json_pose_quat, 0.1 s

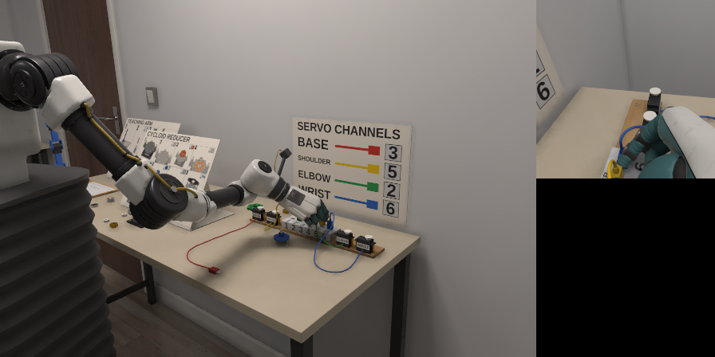R 456 -638 65, 62 -24 -75, -38 -93 -1, 3, tips 16 35 124, 16 60 125, 6 45 63, -10 43 56, -22 42 51. Base. Camera -613 -915 492, 89 36 -27, 37 -93 -4
{"arm": {"position": [0.456, -0.638, 0.065], "rotation": [0.062, 0.917, -0.182, 0.349], "gripper": 0.003, "thumb": [0.016, 0.035, 0.124], "index": [0.016, 0.060, 0.125], "middle": [0.006, 0.045, 0.063], "ring": [-0.010, 0.043, 0.056], "little": [-0.022, 0.042, 0.051]}, "base": [0.000, 0.000, 0.000]}

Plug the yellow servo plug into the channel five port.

{"arm": {"position": [0.456, -0.638, 0.062], "rotation": [0.062, 0.918, -0.183, 0.347], "gripper": 0.000, "thumb": [0.017, 0.052, 0.118], "index": [0.019, 0.044, 0.120], "ring": [-0.010, 0.042, 0.056], "little": [-0.021, 0.041, 0.051]}}
